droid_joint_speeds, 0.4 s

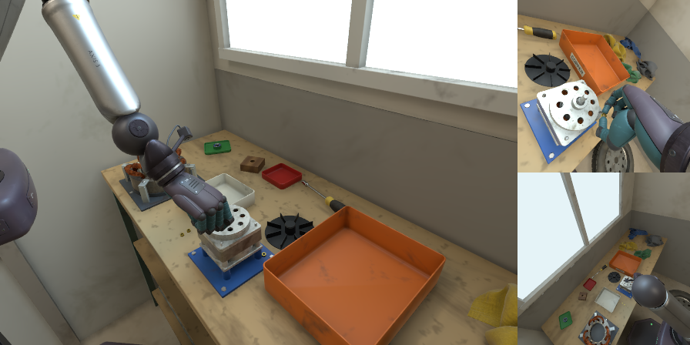R joints -12 46 -44 127 -20 -12 67, 411 -227 958, 0 0 -100, 50 -87 0, 1, tips 18 35 106, 19 56 107, 7 45 65, -10 42 57, -22 41 53. Torso joints 798. Base. Camera 221 -652 1360, 51 69 -51, 78 -62 -5

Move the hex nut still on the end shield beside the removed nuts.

[-1.16, 0.18, -0.23, 0.13, 0.75, 0.66, 0.51, 1.00, 0.000, 0.000, 0.000, 0.000, 0.000, 0.000, 0.000, 0.000, 0.000, 0.000, 0.000, 0.000, 0.000, 0.000, 0.000, 0.000, 0.000, 0.000, 0.000]
